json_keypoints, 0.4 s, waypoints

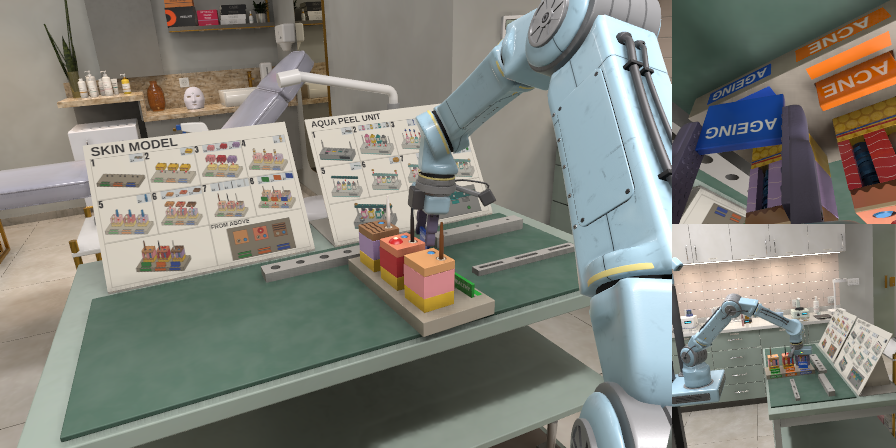R 624 -148 77, 3 11 -99, -97 23 0, 49. Camera -77 265 409, 89 -30 -34, -34 -94 -7
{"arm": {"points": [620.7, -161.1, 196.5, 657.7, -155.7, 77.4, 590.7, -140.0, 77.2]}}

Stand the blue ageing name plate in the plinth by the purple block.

{"arm": {"points": [635.9, -143.8, 186.4, 665.5, -128.2, 67.2, 604.8, -132.2, 67.1]}}
